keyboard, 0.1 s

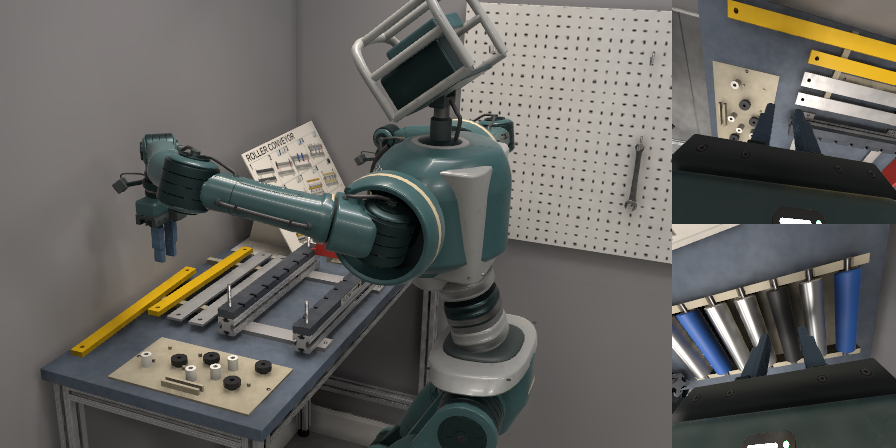R 137 711 2049, -1 100 -1, 41 1 91, 38. L -330 599 1473, -1 100 0, 41 1 91, 26. Base. Camera 1586, 0 34 94, 100 -1 0

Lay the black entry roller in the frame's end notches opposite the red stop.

R> d2 f9
